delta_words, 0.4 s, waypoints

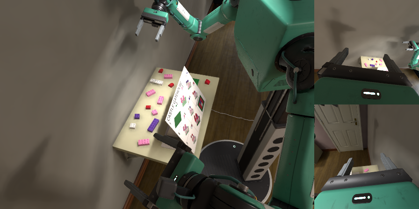R -85 484 832, -40 42 -82, -92 -15 37, 85. L -63 430 213, -70 34 63, 55 -30 78, 110. Base. Camera 1065, -6 75 66, 100 8 0

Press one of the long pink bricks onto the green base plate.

R right 15 up 27 near 68 tipnear 4 cw 7 tipleft 7 close 6 L right 1 tipaway 0 B500500500
